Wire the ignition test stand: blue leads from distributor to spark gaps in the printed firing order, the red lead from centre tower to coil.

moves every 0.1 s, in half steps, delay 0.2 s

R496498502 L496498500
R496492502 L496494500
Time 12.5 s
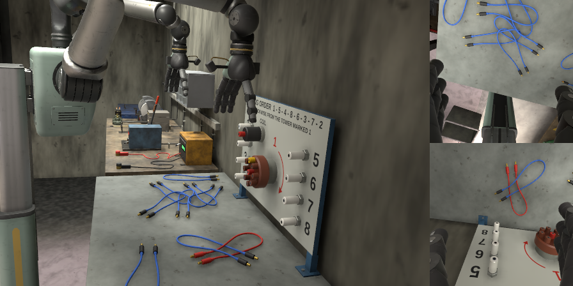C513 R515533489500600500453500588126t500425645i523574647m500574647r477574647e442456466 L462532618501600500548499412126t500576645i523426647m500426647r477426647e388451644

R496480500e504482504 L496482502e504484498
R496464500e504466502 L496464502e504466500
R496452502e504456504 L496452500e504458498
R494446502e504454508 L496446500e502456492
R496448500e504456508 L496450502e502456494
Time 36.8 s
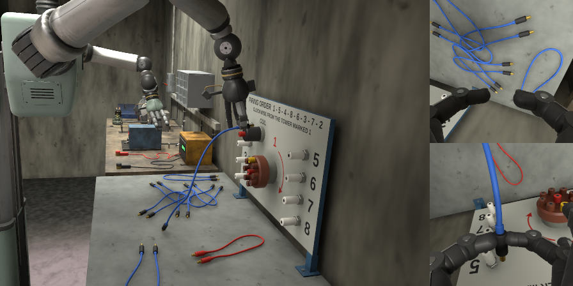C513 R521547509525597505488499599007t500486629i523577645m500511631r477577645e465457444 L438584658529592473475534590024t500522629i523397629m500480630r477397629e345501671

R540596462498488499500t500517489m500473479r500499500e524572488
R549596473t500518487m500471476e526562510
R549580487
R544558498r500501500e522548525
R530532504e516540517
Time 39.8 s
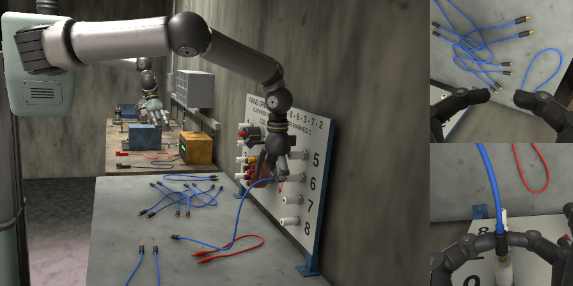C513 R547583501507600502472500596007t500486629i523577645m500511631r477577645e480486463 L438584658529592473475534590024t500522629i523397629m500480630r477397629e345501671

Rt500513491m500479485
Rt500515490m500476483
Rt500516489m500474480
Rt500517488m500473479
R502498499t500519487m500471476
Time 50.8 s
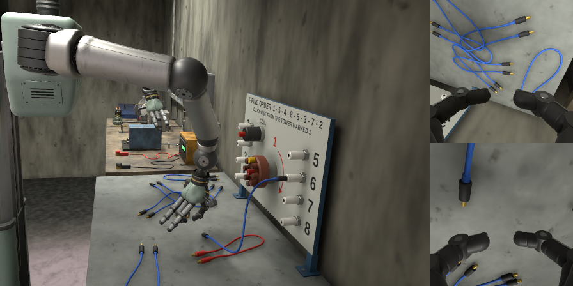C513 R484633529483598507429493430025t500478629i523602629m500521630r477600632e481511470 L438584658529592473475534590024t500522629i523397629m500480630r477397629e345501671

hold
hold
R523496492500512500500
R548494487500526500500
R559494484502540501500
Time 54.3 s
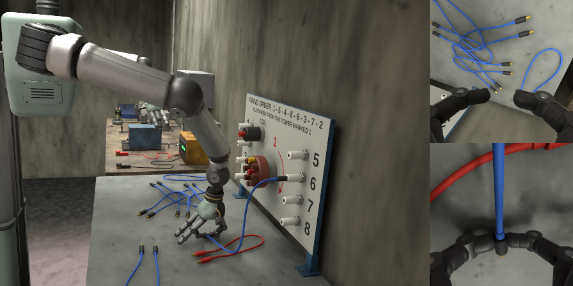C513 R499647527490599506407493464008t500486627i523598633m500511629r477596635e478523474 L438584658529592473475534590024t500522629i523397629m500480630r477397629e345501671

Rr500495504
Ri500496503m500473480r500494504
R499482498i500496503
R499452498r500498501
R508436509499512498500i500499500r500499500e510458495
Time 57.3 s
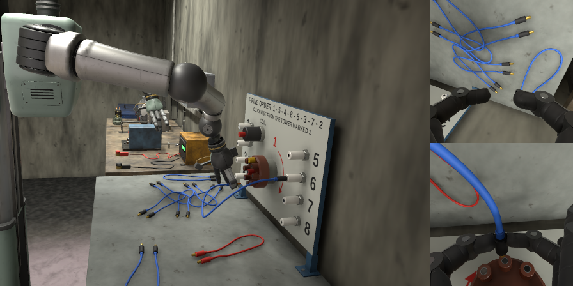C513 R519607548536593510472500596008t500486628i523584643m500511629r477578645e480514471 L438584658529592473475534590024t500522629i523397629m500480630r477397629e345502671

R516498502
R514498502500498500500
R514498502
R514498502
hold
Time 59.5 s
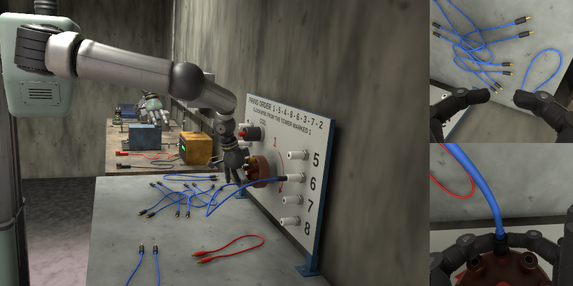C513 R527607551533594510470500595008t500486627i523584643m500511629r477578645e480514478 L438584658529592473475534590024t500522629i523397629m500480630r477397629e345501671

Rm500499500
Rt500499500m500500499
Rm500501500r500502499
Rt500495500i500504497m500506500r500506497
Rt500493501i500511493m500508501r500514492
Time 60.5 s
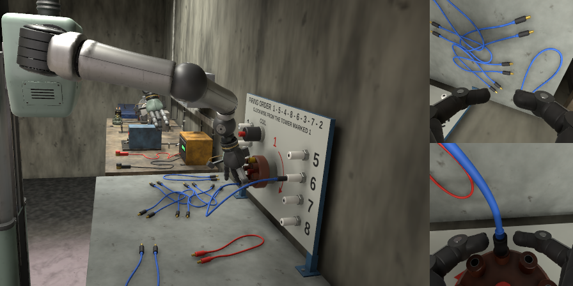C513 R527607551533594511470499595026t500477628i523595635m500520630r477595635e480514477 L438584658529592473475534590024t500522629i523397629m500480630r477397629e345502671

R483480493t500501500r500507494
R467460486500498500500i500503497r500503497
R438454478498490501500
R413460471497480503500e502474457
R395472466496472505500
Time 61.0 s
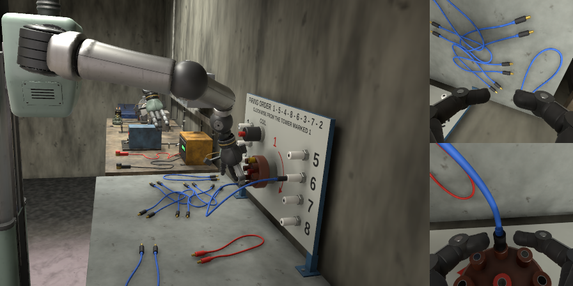C513 R525604551533594511469499595025t500478629i523602630m500521631r477603629e481512473 L438584658529592473475535590024t500522629i523397629m500480630r477397629e345502671

R390482462496464507500
R386490461497458510500
R389494460497454510500
R393502451500448508500e485500435
R400512442502444509500e480500424
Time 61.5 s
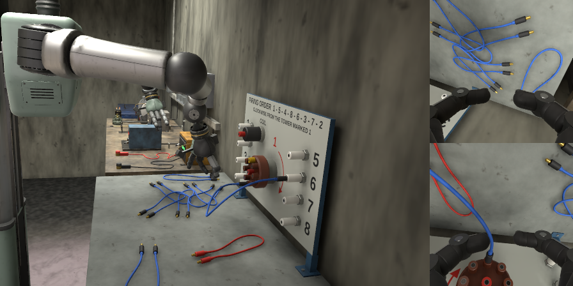C513 R499596543526595516447500585025t500478629i523603629m500520631r477602629e480508458 L438584658529592473475535590024t500522629i523397629m500480630r477397629e345501671

R412524431504442507500
R425536422507442506500
R441550414507444504500
R457562411510448503500
R467572411510452501500
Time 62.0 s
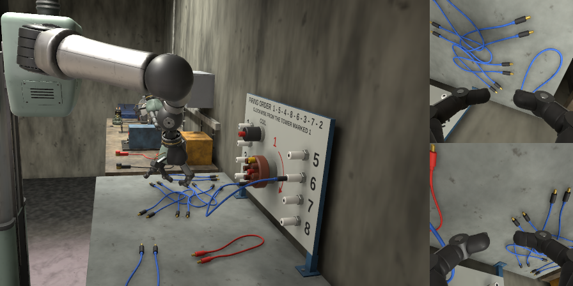C513 R470601525506596527410494543025t500478629i523603629m500520631r477602629e472510435 L438584658529592473475535590024t500522629i523397629m500480630r477397629e345501671

R474576418511456499500
R478586431513458499500
R485588450513462499500e474524480
R490578468509472498500e495522503
R498558487505486497500
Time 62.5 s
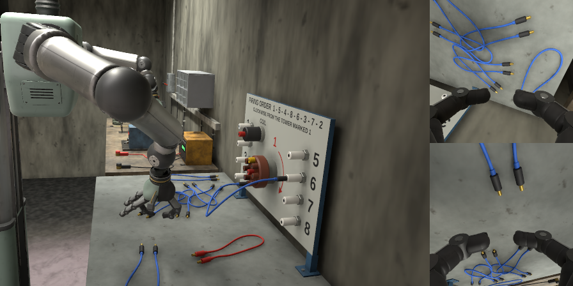C513 R461621503491593535400491499025t500478629i523603629m500520631r477602629e456517413 L438584658529592473475534590024t500522629i523397629m500480630r477397629e345501671

R499530496501494498500
R499508498
R496500499500500500500
R496498499
R498502499
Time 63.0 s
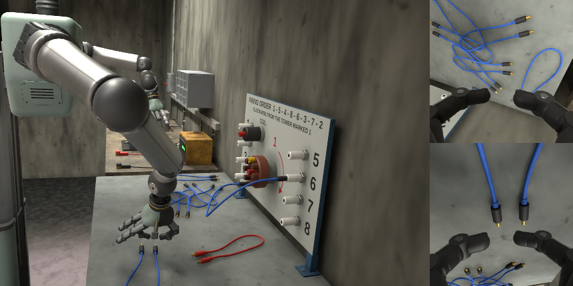C513 R460635499487592537402492485025t500478629i523603629m500520631r477602629e455522414 L438584658529592473475534590024t500522629i523397629m500480630r477397629e345501671

R501518504
R502536509
R502542509
R500540506502500501500
R503530503
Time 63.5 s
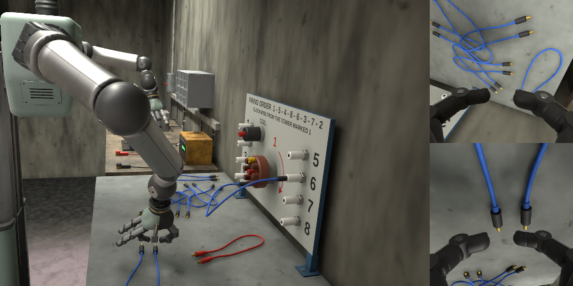C513 R460639500487592537401492485025t500478629i523603629m500520631r477602629e456524416 L438584658529592473475534590024t500522629i523397629m500480630r477397629e345501671

R504524501
R508518500
R511514499
R507510498
hold
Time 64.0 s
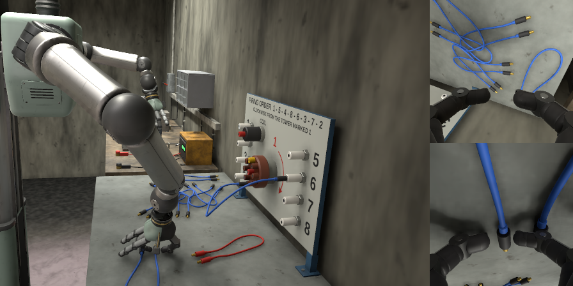C513 R461647502486592538402492485024t500478629i523603629m500520631r477602629e458529420 L438584658529592473475534590024t500522629i523397629m500480630r477397629e345501671

hold
Rm500500501
Rt500500501m500501501
Rt500504501
hold
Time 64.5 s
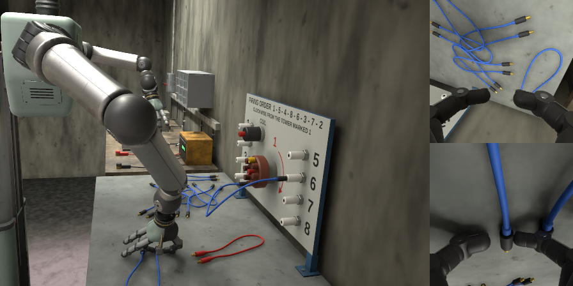C513 R462648502486591538402491485023t500479628i523603629m500520630r477602629e458529421 L438584658529592473475534590024t500522629i523397629m500480630r477397629e345501671

Rt500504500m500501500
Rt500503500
hold
Rt500502501
Rt500502501m500501501
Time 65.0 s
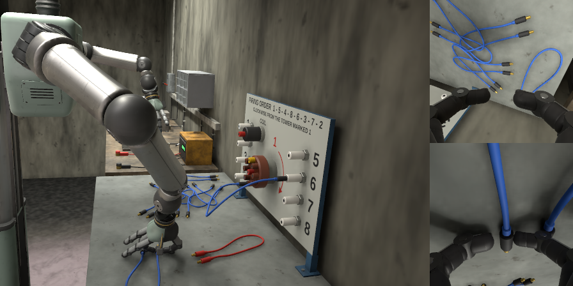C513 R463648502487592538402492485019t500483628i523603629m500520630r477602629e458529421 L438584658529592473475534590024t500522629i523397629m500480630r477397629e345501671

Rt500502501
Rt500502501
Rt500503501
hold
Rt500502500
Rt500502500
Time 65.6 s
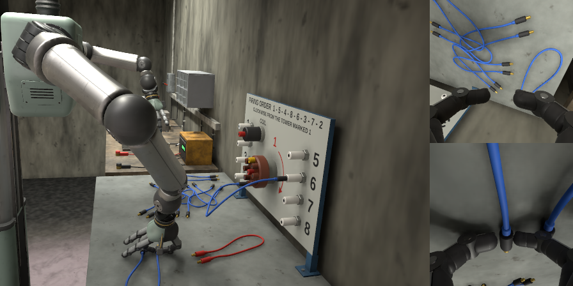C513 R463648502487592538402492485015t500487629i523603629m500520630r477602629e458529421 L438584658529592473475534590024t500522629i523397629m500480630r477397629e345501671

Rt500502500
Rt500502500
Rt500502500
Rt500502500
Rt500500499i500499501m500496499
Rt500507494i500495504m500484492r500496504
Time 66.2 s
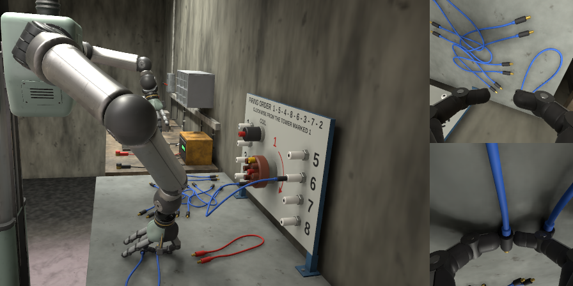C513 R463648502486592538402492485012t500490629i523603629m500520630r477602629e458529421 L438584658529592473475534590024t500522629i523397629m500480630r477397629e345501671

Rt500513489i500494505m500475484r500494505
Rt500516488i500494505m500475483r500494505
Rt500517488i500494505m500474483r500494505
Ri500494505r500494505
Rt500517487i500494505r500493505
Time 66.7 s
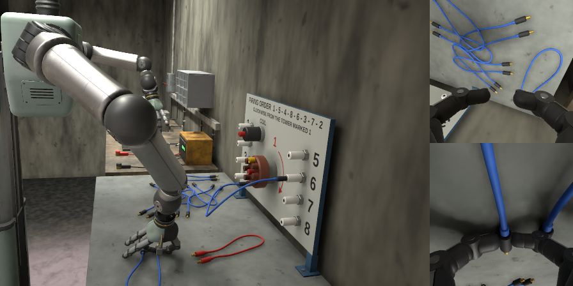C513 R462648502486592538402491485009t500490628i523598633m500517629r477597634e458530421 L438584658529592473475534590024t500522629i523397629m500480630r477397629e345501671

Ri500494505
hold
R499504498i500492506r500496502
R504502499i500492506r500496503
R512500501501500498500r500495503
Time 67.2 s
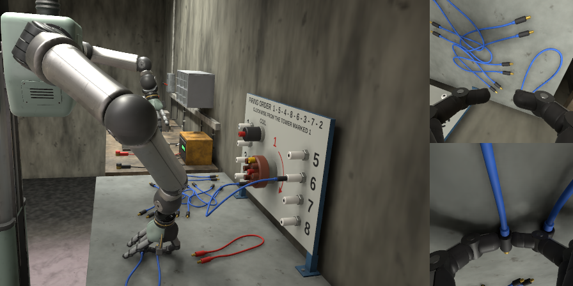C513 R462648502485592538402491485009t500490628i523597634m500517629r477589640e458529421 L438584658529592473475534590024t500522629i523397629m500480630r477397629e345501671

R518500501
R518498503r500501499
R512498501r500500499
R504500499501500498500r500499500
Rr500496502
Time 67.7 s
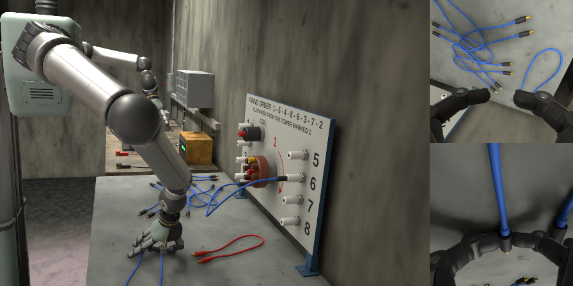C513 R466648503485592537402490485009t500491628i523595636m500517629r477585642e459529423 L438584658529592473475534590024t500522629i523397629m500480630r477397629e345501671

Rr500495502
Rt500513491i500498502m500479488r500497501
R501500498t500505497i500499501m500492497r500501499
Rt500499500i500501500m500499500r500504498
R501498498m500501500
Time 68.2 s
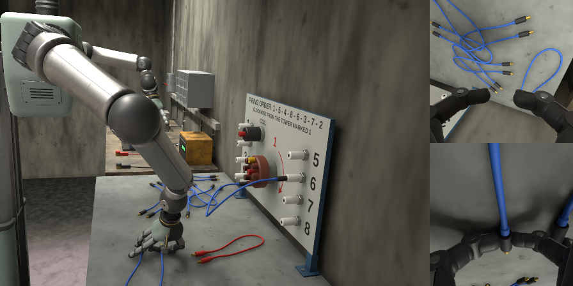C513 R466648503485592537402490485009t500491628i523594636m500517629r477580644e460529423 L438584658529592473475534590024t500522629i523397629m500480630r477397629e345501671

Rt500499500
Rt500499500i500499501m500501500
Rt500497500m500503500
Rt500491501i500502499m500505500r500507497
Rt500490500i500505496r500513492
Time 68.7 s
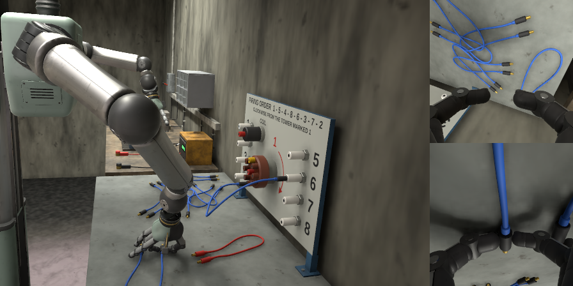C513 R466647503485592537402491485012t500489629i523595635m500519630r477583642e460529423 L438584658529592473475534590024t500522629i523397629m500480630r477397629e345501671

Rm500502500r500513491
Ri500505495m500499500r500506495
Rt500498500i500504496r500505496
Rm500498500
Rm500498501r500505496
R499500498
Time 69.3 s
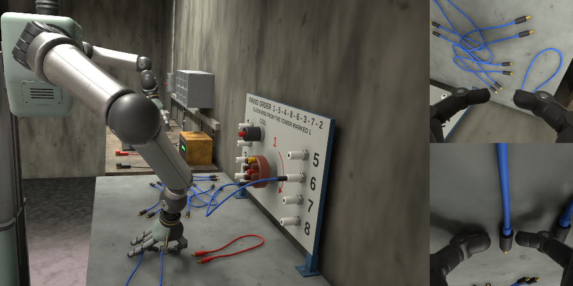C513 R466648503486592537402491485025t500479628i523599633m500522630r477594637e460529423 L438584658529592473475534590024t500522629i523397629m500480630r477397629e345501671

R495506496m500499500r500504497
R491510493501502498500r500504497
R491510493r500504497
Ri500506495r500504496
Rt500499502
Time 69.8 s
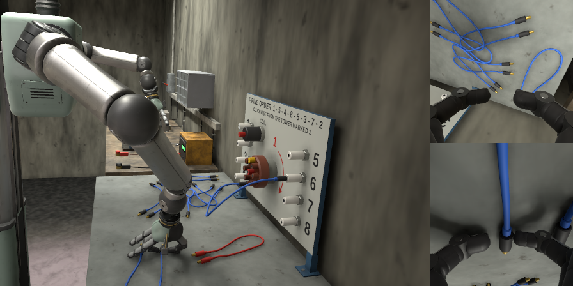C513 R466648503487592538401492485024t500479628i523599633m500520631r477598633e459529422 L438584658529592473475534590024t500522629i523397629m500480630r477397629e345501671

Ri500505495
R491508493t500500502i500502498m500499500
Rt500503502i500501499m500495500r500501499
Ri500501499
Rt500504501m500495500
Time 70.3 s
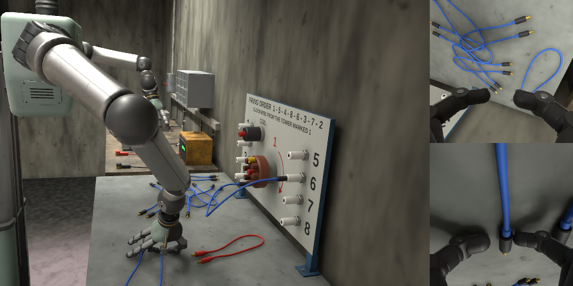C513 R466648503488592538401493485024t500479627i523602630m500520630r477602629e459530422 L438584658529592473475534590024t500522629i523397629m500480630r477397629e345501671

Rm500495500
Rm500495500
Rt500502501m500495500
Rt500503501m500501500
Rt500504499i500500499m500491495r500498502
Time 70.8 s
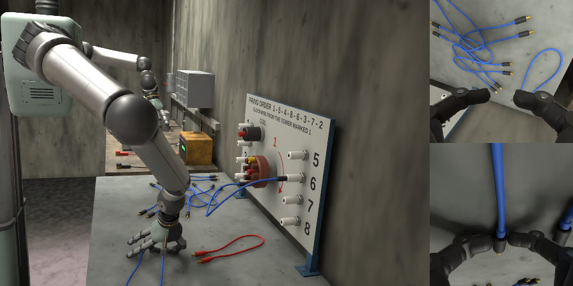C513 R466648503488592538401493485013t500482627i523601630m500513631r477602629e459530422 L438584658529592473475534590024t500522629i523397629m500480630r477397629e345501671

Rt500510494i500498502m500480486r500496504
Rt500516490i500495504m500472478r500494505
Ri500493506m500474480r500494505
Rt500518490i500492506m500473481r500494505
Ri500494505r500494505
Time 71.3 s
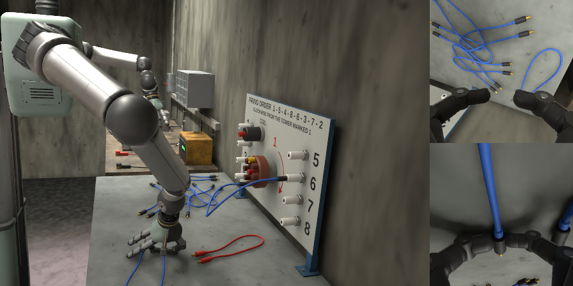C513 R466648502487592538401492485009t500484627i523600631m500510629r477599632e459530422 L438584658529592473475534590024t500522629i523397629m500480630r477397629e345501671

Rt500517490i500493505r500493505
R497504497
R497482495
R504452493t500517489m500474480r500496502
R526424481502510501500i500493504m500475481r500496503e491452466
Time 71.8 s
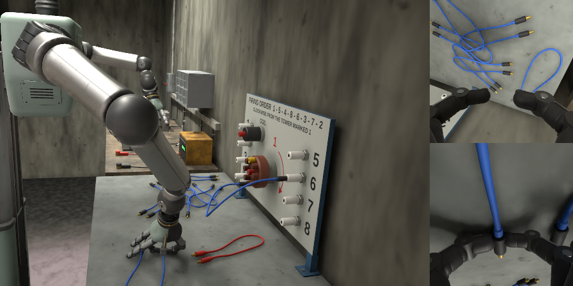C513 R465648502486592537401491485008t500484627i523598633m500510630r477590639e459530422 L438584658529592473475534590024t500522629i523397629m500480630r477397629e345501671

R548412464503520503500t500513492i500493504m500479486r500494503e484440456
R556410456504530507500t500511493i500493504m500482488r500496502e471448450
R563408454505538510500t500513492i500493504m500479486r500499500e466456453
R563408454508544515500t500515490i500493504m500477483r500498501e463460456
R561408455510548517500t500517489i500493503m500475481r500497501e462460460
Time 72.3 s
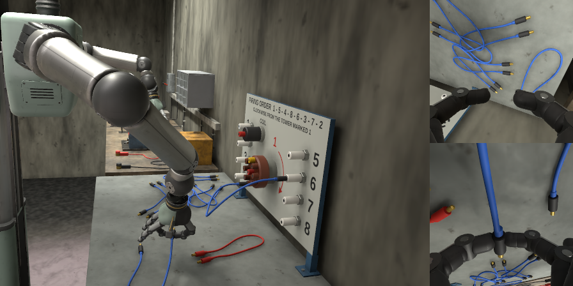C513 R473631497489591540401490496008t500484628i523588640m500510630r477584643e454518412 L438584658529592473475534590024t500522629i523397629m500480630r477397629e345501671

R556410458510550517500i500494503m500474479
R560406459511554520500r500498501
R567414461512554522500r500497501
R580426469514554523500
R594446477518552526500
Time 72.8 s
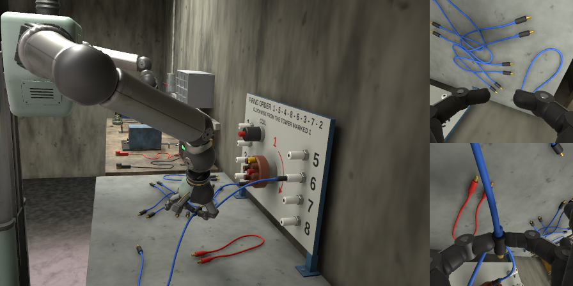C513 R492603484498586552414472543008t500484628i523578645m500510630r477580644e443507401 L438584658529592473475534590024t500522629i523397629m500480630r477397629e345501671

R604468484517550528500
R605498503517550528500
R598526522517548528500
R582554540514538523500
R565572556510526515500e561546570
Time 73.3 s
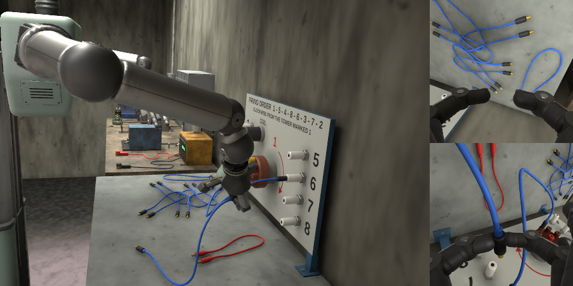C513 R518592479506577563454446570008t500484628i523577645m500510630r477577645e448508404 L438584658529592473475534590024t500522629i523397629m500480630r477397629e345501671

R550582564507514506500t500519489m500472478e556548574
R539584565
R528570554
R520552539
R510530522
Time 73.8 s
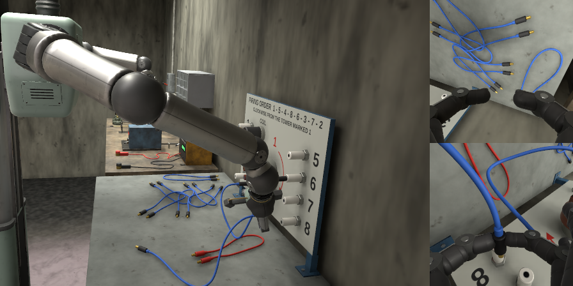C513 R536610494511572569476435572007t500485628i523577645m500510630r477579644e463520423 L438584658529592473475534590024t500522629i523397629m500480630r477397629e345501671

Rt500519488m500470477
hold
hold
hold
R512502501499500504500
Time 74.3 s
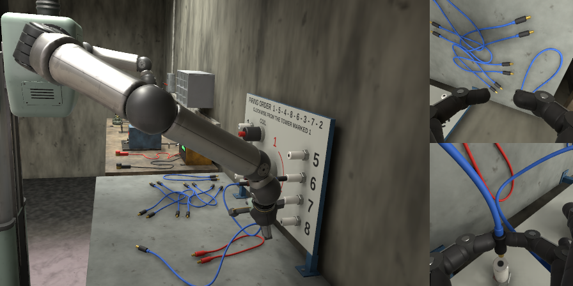C513 R539618500511572568476435572007t500485629i523577645m500510631r477579645e466525430 L438584658529592473475534590024t500522629i523397629m500480630r477397629e345501671

R524504505498498506500
R524502509498498506500
R521500508
R517498505
R516496502
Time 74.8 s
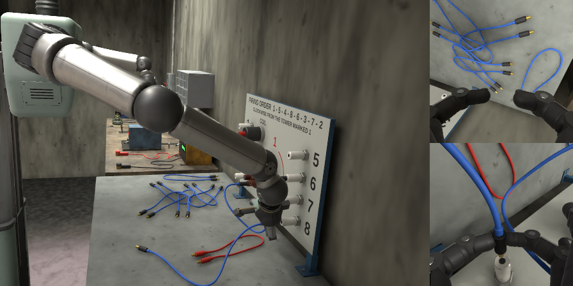C513 R543618501509573568477435573007t500485629i523577645m500510631r477578645e470526437 L438584658529592473475534590024t500522629i523397629m500480630r477397629e345501671

R513498504
R513500504
hold
hold
hold
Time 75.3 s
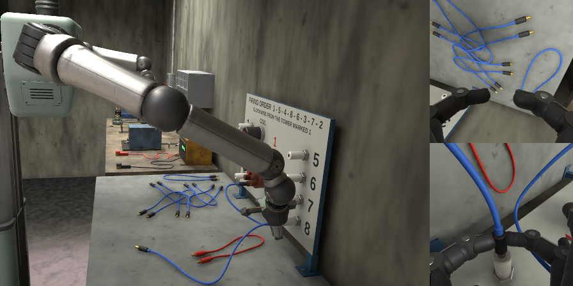C513 R548618502509573568477435573007t500485629i523577645m500510631r477578645e472526444 L438584658529592473475534590024t500522629i523397629m500480630r477397629e345501671

hold
R506498500
R510496501
R516496502
R520496504
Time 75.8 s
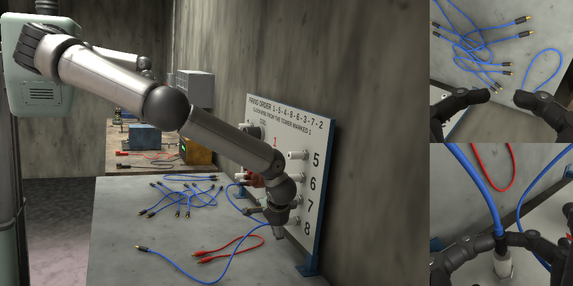C513 R548618502509573568477435573007t500485629i523577645m500510631r477578645e473527445 L438584658529592473475534590024t500522629i523397629m500480630r477397629e345501671

R522496504
R518496503
R518496503
hold
hold
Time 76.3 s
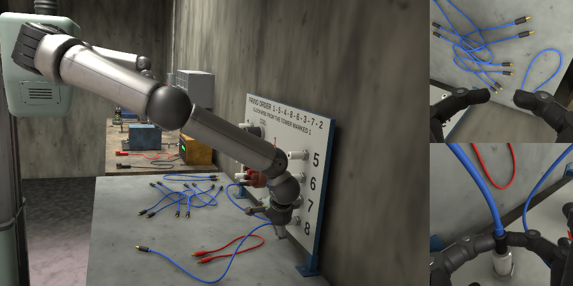C513 R550618503508573568477435573007t500486628i523577645m500510631r477578645e474527450 L437584658529592473475534590024t500522629i523397629m500480630r477397629e345501671

R506498500500500500500i500501500m500470476r500501500
R499500498499500502500t500513492i500507497m500478484r500506497
R499500498t500502498i500514492m500495495r500514492
R498500499t500494501i500523485m500508499r500522485
Rt500492502m500510500r500518488
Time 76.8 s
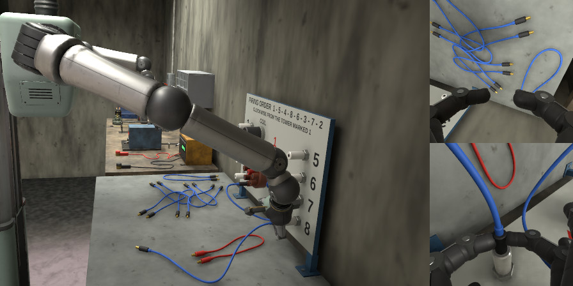C513 R550618503508573568478435573007t500485628i523579645m500510631r477579644e474527449 L438584658529592473475534590024t500522629i523397629m500480630r477397629e346501671

Rt500492502i500512491m500510501r500515488
Rt500495500m500505500r500510491
Rt500499500m500501500
Rm500499500
hold
